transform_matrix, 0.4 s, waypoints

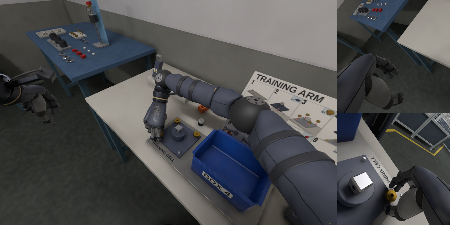R 495 55 42, -1 1 -100, -96 28 1, 35, tips 15 22 124, 24 72 125, 6 72 125, -10 40 66, -21 39 60. L 430 379 203, 0 0 -100, -91 -42 0, 38, tips 15 -20 124, 24 -73 125, 6 -73 125, -10 -40 66, -22 -39 60. Base. Head 2 44. Camera 132 4 521, 71 3 -70, 4 -100 0
right matrix: -0.285 -0.959 -0.010 0.495 -0.959 0.284 0.008 0.055 -0.005 0.012 -1.000 0.042; gripper: 0.035; thumb: 0.015 0.022 0.124; index: 0.024 0.072 0.125; middle: 0.006 0.072 0.125; ring: -0.010 0.040 0.066; little: -0.021 0.039 0.060
left matrix: 0.422 -0.907 0.005 0.430 -0.907 -0.422 0.000 0.379 0.002 -0.005 -1.000 0.203; gripper: 0.038; thumb: 0.015 -0.020 0.124; index: 0.024 -0.073 0.125; middle: 0.006 -0.073 0.125; ring: -0.010 -0.040 0.066; little: -0.022 -0.039 0.060
base: 0.000 0.000 0.000
head: 0.037 0.773

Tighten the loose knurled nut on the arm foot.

right matrix: -0.118 -0.993 -0.002 0.497 -0.993 0.118 0.000 0.054 0.001 0.002 -1.000 0.042; gripper: 0.023; thumb: 0.015 0.029 0.124; index: 0.024 0.065 0.125; middle: 0.006 0.064 0.125; ring: -0.010 0.040 0.065; little: -0.021 0.039 0.059
left matrix: 0.422 -0.907 0.005 0.430 -0.907 -0.422 0.000 0.379 0.002 -0.004 -1.000 0.203; index: 0.024 -0.072 0.125; middle: 0.006 -0.074 0.125; little: -0.021 -0.039 0.059
